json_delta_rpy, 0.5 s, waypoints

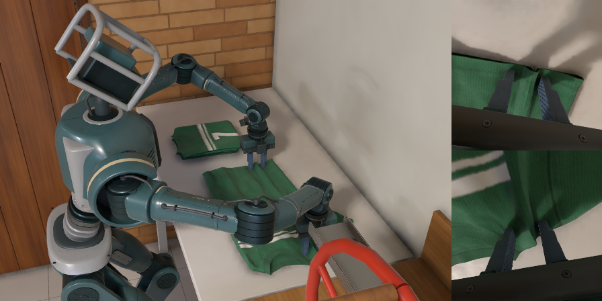R 534 -255 815, 1 0 -100, 100 2 1, 33. L 521 174 815, 0 0 -100, 100 2 0, 34. Base. Camera -5 -1207 1863, 24 80 -56, 96 -29 -1

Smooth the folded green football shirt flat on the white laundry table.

{"right": {"position": {"x": -5.0, "y": -0.5, "z": -1.5}, "rotation": {"roll": -0.1, "pitch": 0.2, "yaw": -0.1}, "grip": 0.22}, "left": {"position": {"x": -5.1, "y": 0.8, "z": -2.0}, "rotation": {"roll": 0.1, "pitch": 0.5, "yaw": 0.0}, "grip": 0.23}, "base": {"forward": -0.5, "left": -0.2, "turn_left": 0.0}}
